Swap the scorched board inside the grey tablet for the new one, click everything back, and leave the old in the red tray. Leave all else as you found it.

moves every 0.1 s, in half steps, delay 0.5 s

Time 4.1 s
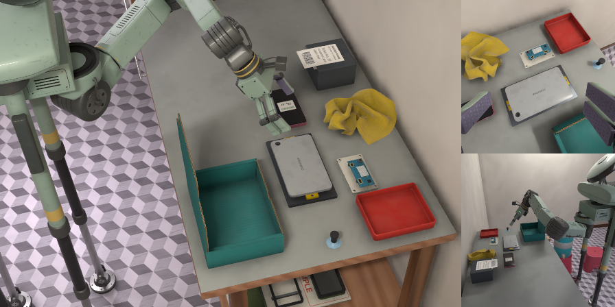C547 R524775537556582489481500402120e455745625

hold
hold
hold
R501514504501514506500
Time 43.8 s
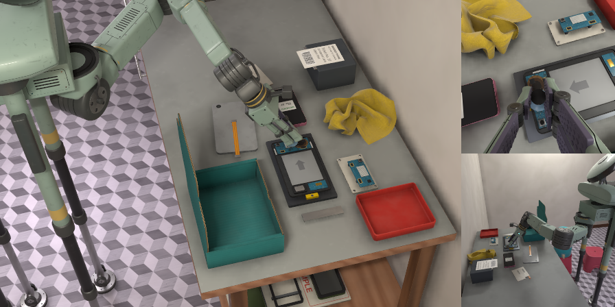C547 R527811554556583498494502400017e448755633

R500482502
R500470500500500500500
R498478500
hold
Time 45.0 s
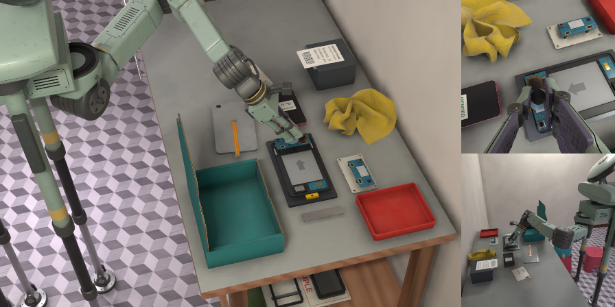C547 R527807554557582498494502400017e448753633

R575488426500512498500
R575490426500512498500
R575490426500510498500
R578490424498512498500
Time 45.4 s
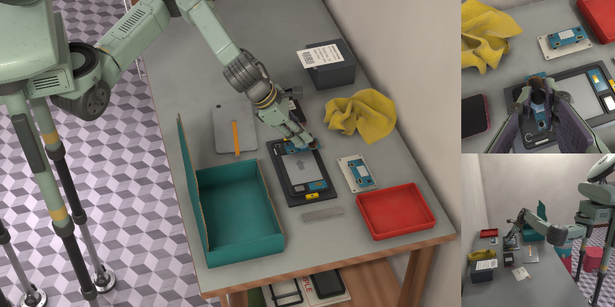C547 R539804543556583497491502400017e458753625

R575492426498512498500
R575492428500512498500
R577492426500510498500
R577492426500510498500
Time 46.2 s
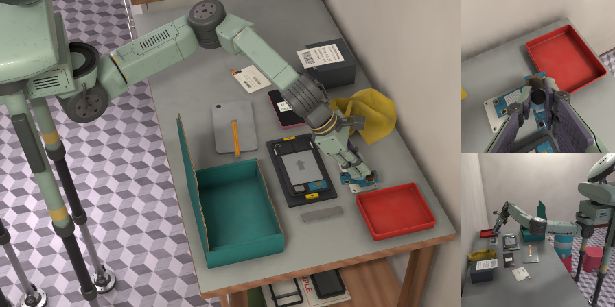C547 R569801513555583488476502403017e481756593

R512498490500502498500
R502500500
hold
hold
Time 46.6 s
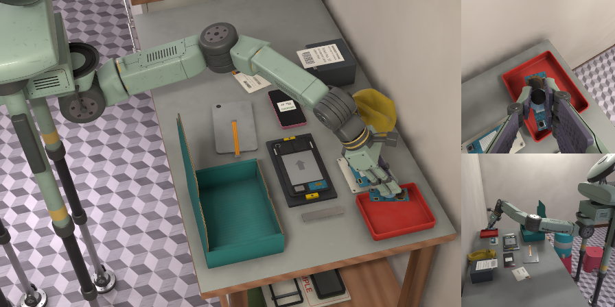C547 R583799499554583484469502405017e486759574

hold
R500524502
R500550502
R500562500
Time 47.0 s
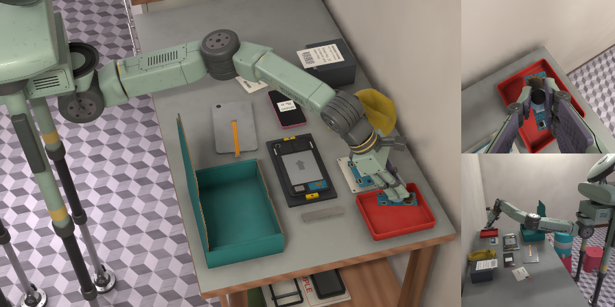C547 R584799499555582484469502405017e487759572

R498556500498502500500
R498542500
R500528500
R500516500
R500510500
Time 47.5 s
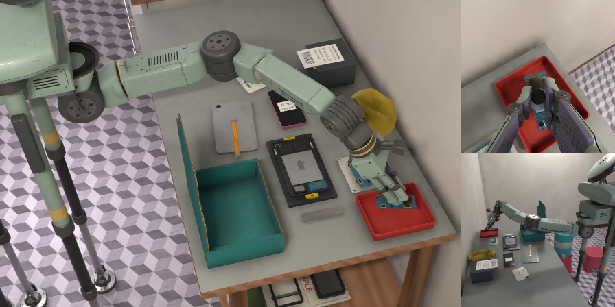C547 R584806499555582484469502405017e487763574

R498504502503500490500
R494506501505500480500
R492506499506500475500
R492508499506500475500
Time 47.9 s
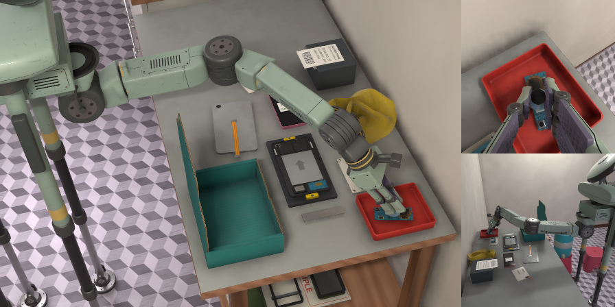C547 R584814499555582483468502405017e487767575

R492512499508500473500
R492514499507500477500
R494514499504500484500
hold
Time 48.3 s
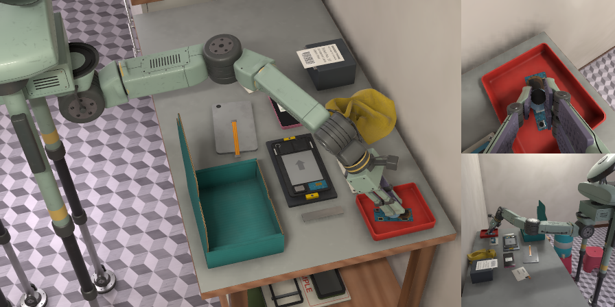C547 R583813499564575484469507405017e486766579

hold
hold
R502504498
R502496498
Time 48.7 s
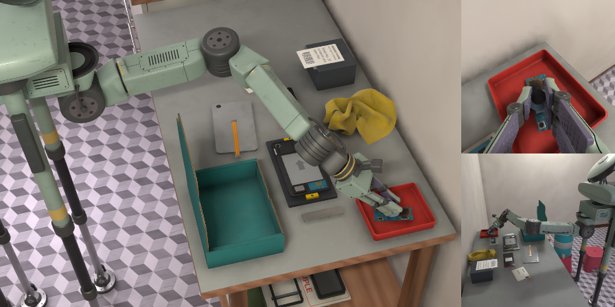C547 R581813499575565487471515406017e486765582

R500484498
R500474502500502500500
R496470516500510502500
R494474529499520504500
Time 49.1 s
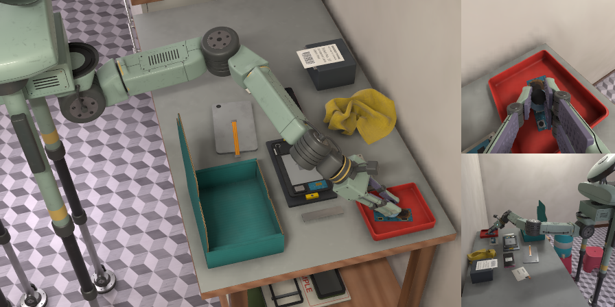C547 R581813499576564487471516406017e486765582

R493480537499528508500
R493486537501536508500
R491492535501538508500
R491496535501538508500
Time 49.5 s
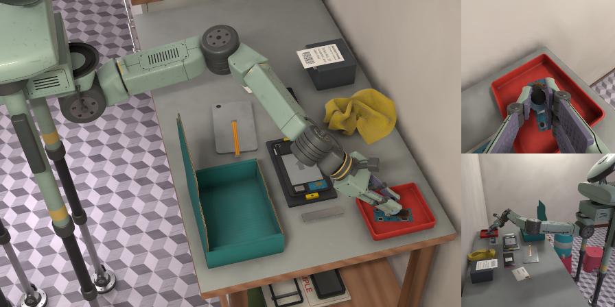C547 R581809499575565485468516407017e485763584

R491494535499540508500
R491494537501540508500
R491496537503540508500
R491498535503538508500
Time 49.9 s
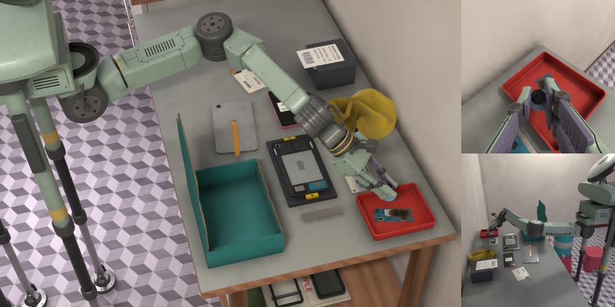C547 R579806507566569469446514417017e481762596

R491498535503540508500
R491500537505540507500
R489500537505538507500
R489498537507538507500
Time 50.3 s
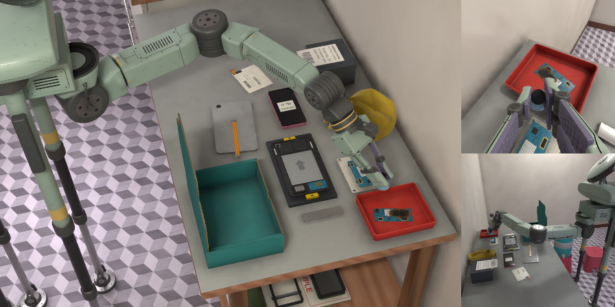C547 R577805516548573451422510438017e478767603

R491498537507538507500
R491500537507540505500
R491500537507540505500
R491500537507538505500
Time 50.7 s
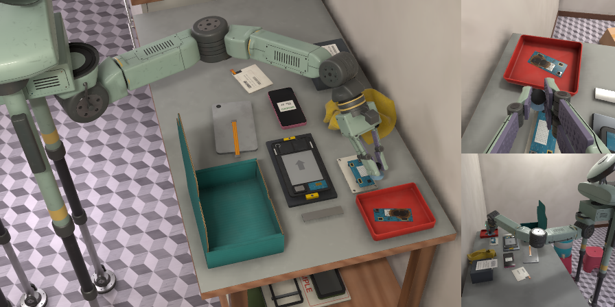C547 R575804522532576443409507458017e478772603

R491500537507538505500
R491500535508536503500
R495498521506522501500
R497500508504508501500
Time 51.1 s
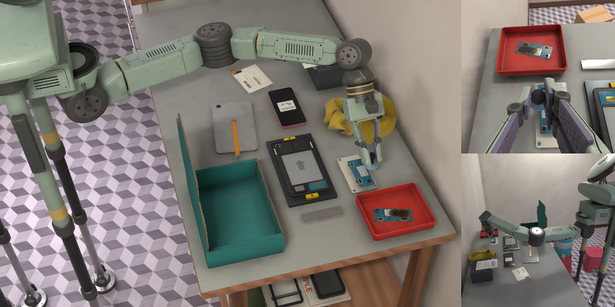C547 R573804530512579440401504486017e482772596

hold
hold
R500508484
R499518467502500498500
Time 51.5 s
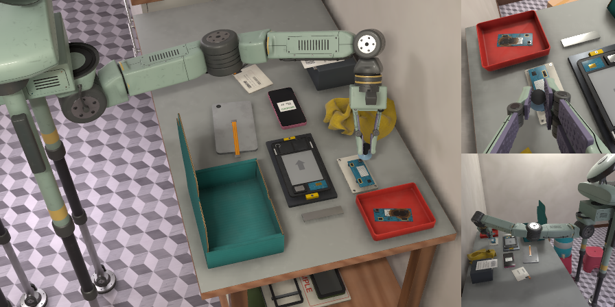C547 R571804537496582443400502510017e485769585

R497528463
R498530471
R498526484
R499522492
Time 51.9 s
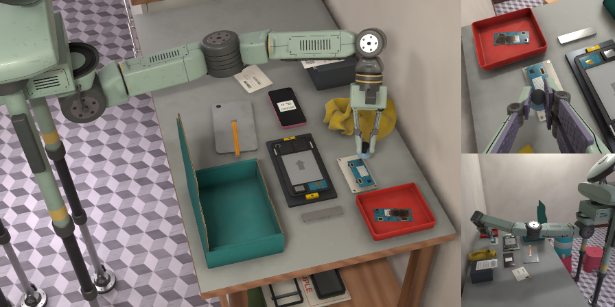C547 R571805535495582443401501510017e485769584

R498518498
R500516498
R500516500
R500514500
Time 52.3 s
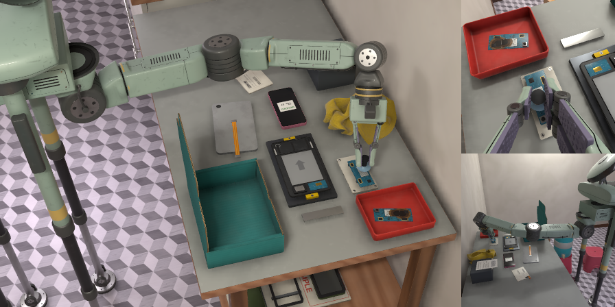C547 R570810530496583444401502510017e486772585

R500508500502500500500
R500500500500500500500
R500486500
R500474500
